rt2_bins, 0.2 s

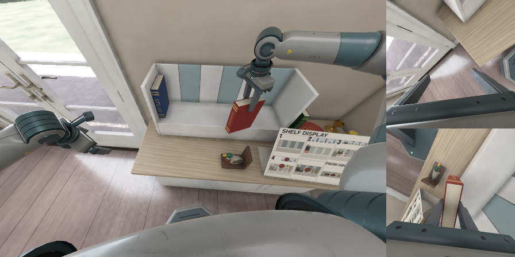R 531 -344 1113, 2 -12 -99, 99 15 0, 40. L 503 360 1032, 42 12 -90, -64 -66 -39, 128. Base. Camera 128 -14 1523, 60 -10 -79, -17 -99 0

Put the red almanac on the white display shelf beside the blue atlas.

0 150 159 133 128 127 158 255 128 128 128 128 128 128 0 128 128 128
